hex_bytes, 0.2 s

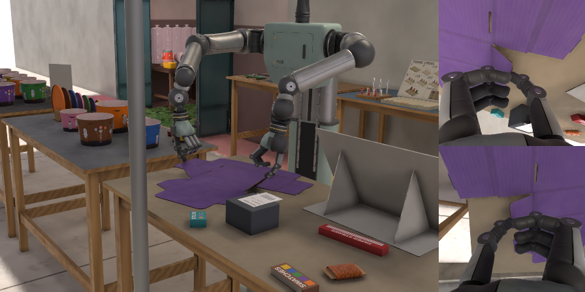R -127 558 1945, 10 99 -7, 79 -13 -59, 0, tips 0 -3 147, 23 11 108, 0 12 108, -23 11 108. L 172 556 1744, -22 97 -12, 87 13 -48, 0, tips 0 2 146, 23 -11 108, 0 -11 108, -23 -11 108. Base. Camera 625, 0 25 97, 100 -1 0

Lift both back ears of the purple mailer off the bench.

8018697B170A7F77FAFFF8008107F180080080080080080080080080080079A7B88D57FE814FFF8007F47F7800800800800800800800800800800800800
